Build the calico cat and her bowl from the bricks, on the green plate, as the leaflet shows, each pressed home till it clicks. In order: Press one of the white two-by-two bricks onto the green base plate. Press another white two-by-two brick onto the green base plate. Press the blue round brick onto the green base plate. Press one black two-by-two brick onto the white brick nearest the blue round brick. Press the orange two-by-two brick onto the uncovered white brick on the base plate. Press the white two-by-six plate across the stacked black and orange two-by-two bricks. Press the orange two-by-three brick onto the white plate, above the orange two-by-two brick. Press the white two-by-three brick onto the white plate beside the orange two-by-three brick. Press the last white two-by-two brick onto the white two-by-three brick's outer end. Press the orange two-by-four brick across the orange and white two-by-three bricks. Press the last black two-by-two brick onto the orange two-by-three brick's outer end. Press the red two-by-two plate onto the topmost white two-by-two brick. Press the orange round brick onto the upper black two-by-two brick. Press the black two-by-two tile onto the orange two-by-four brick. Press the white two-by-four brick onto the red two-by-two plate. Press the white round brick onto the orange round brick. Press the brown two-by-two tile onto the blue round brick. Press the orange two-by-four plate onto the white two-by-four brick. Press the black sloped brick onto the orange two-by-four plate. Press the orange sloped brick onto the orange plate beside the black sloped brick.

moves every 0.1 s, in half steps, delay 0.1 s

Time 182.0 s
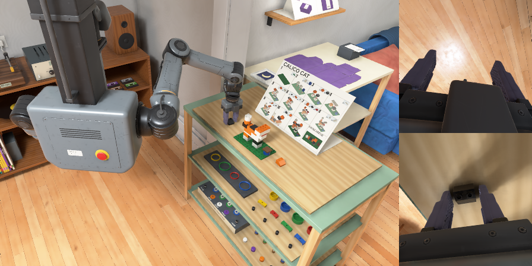C538 R548735575500600500590500544044e482635557 L379787608500600500600500493094e360742520

hold
hold
hold
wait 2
R500480500
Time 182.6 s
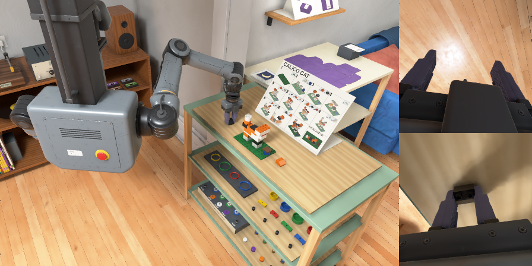C538 R548735575500600500590500544030e482635557 L379787608500600500600500493094e360742520

R500456498
R504432494500494500500
R509412485500486500500e499450478
R516402471500472502500e502446474
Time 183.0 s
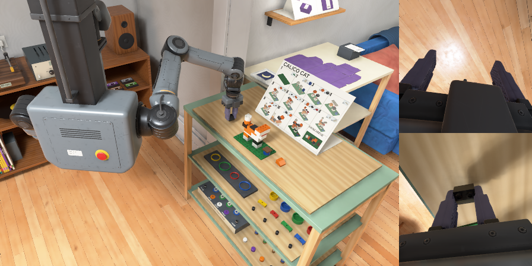C538 R548726575500600500589500546030e481630555 L378787608500600500600500493094e360742520

R521404458500460502500e508442467
R527418448498450500500e514446467
R530436444498446500500e516452467
R530454444500444500500e520464473
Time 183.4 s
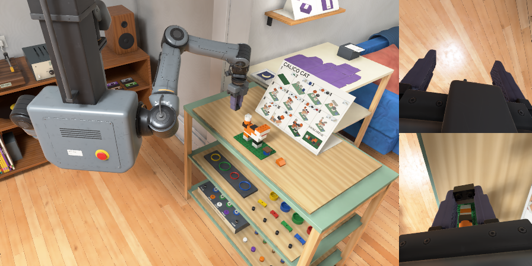C538 R553706566500600500572500569030e482618548 L379787608500600500600500493094e360742520

R532466444500442500500e519478481
R530476442500442500500e523480480
R530484442500444500500e523486484
R532490442498444500500e525496490
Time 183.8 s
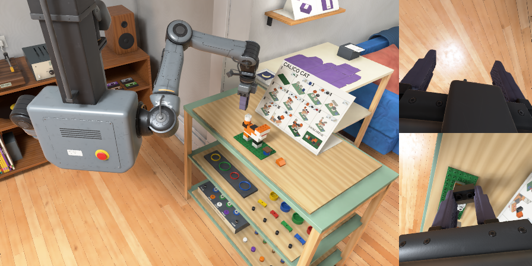C538 R560697553500600501536500593030e486611543 L379787608500600500600500493094e360742520

R530496444498442500500e527490486
R530500444500442500500e527492488
R530502444500442500500e530506498
R530510442500442500500e532518504
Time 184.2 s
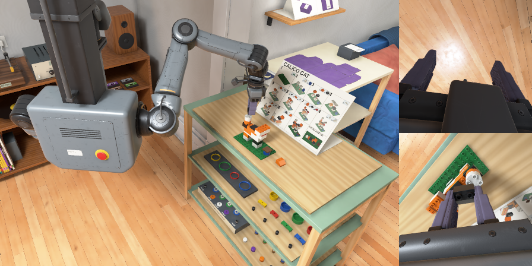C538 R567696541500600500492500600030e493609540 L379787608500600500600500493094e360742520

R530514444500444498500e536518502
R525516452500452500500
R521518462498462500500
R514520475498474498500
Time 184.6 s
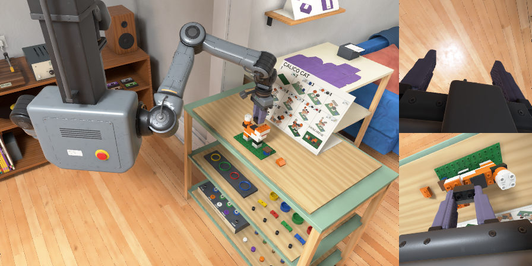C538 R573699529500600500453499588030e501613540 L379787608500600500600500493094e360742520

R507520485500486500500
R504510494500494500500
hold
R500500502
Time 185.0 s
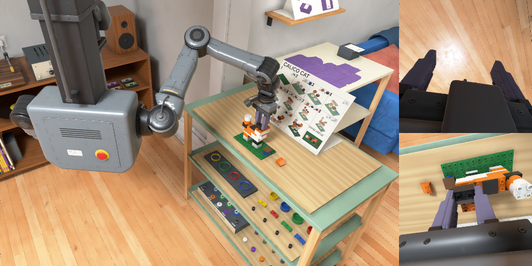C538 R575702525500600500442500581030e504616541 L378787608500600500600500493094e360742520

hold
hold
hold
R500506500
R500510500502500500500
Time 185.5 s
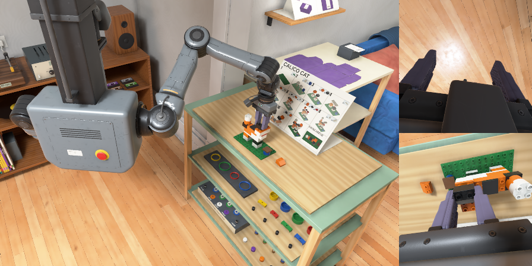C538 R575702525500600500442500581030e504616542 L379787608500600500600500493094e360742520

R500512500
R498510500
R498510500
R496514500
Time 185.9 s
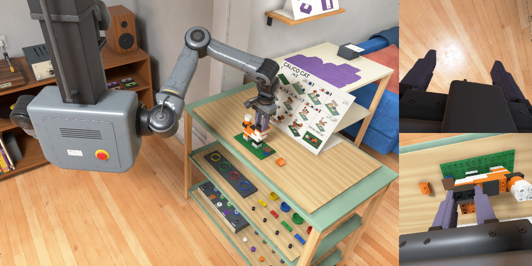C538 R575704525500600500441500581030e504617542 L379787608500600500600500493094e360742520

R496518498
R494518498
hold
hold
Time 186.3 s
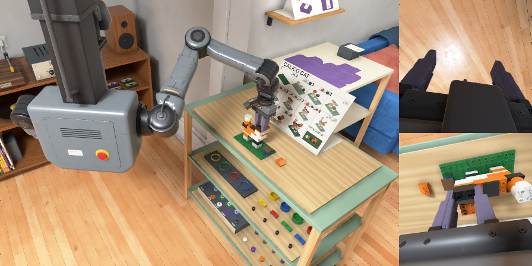C538 R575705525501600501441500581030e504618543 L379787608500600500600500493094e360742520

hold
R498508500498500500514
R500502500
R500500498
hold
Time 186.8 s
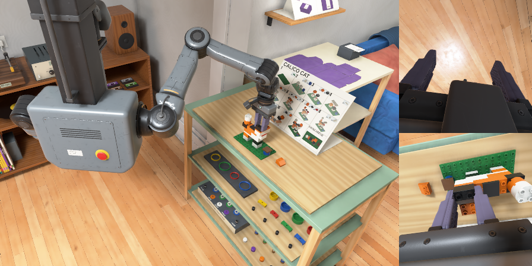C538 R575705525501600500441500581030e504618543 L379788608500600500600500493094e360742520

hold
hold
hold
hold
R502480500500504502500
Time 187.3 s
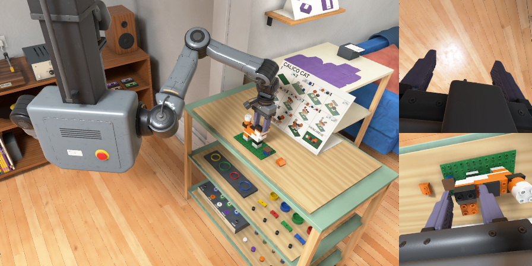C538 R575705525501600500441500581044e504618543 L379787608500600500600500493094e360742520

R506462496500510502500
R513460489500524502500
R521468483498540504500e522472464
R524482476496550506500e531474460
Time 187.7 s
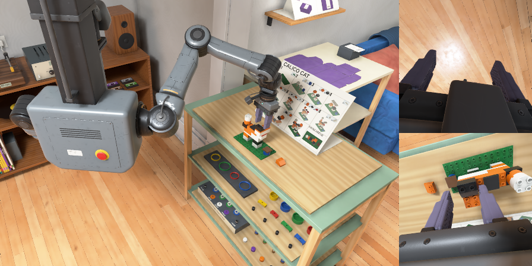C538 R577699524499600500450500586044e505614539 L379787608500600500600500493094e360742520

R526496474498554506500
R526506474498556506500
R526512474498556506500
R528516474500556506500
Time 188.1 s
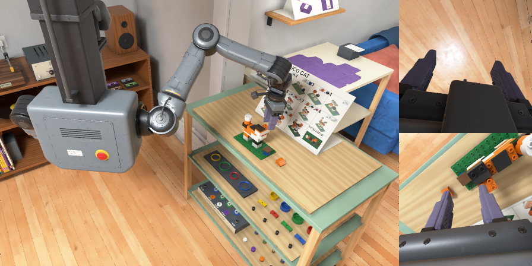C538 R582697518494600499488500599044e513610531 L379787608500600500600500493094e360742520

R528520474502556506500
R526524476503556508500
R526528474502556506500e543498449
R528534474502554506500e539500451
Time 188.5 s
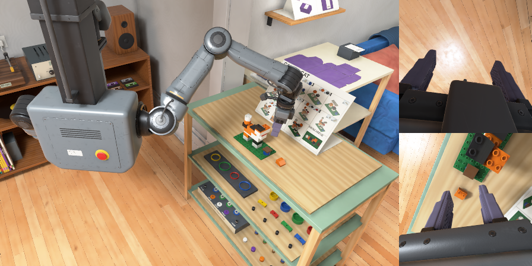C538 R588701512489599504532500595044e524609521 L379787608500600500600500493094e360742520

R526540474502554506500
R526548474504556504500
R526556476504554504500
R523562480504544504500
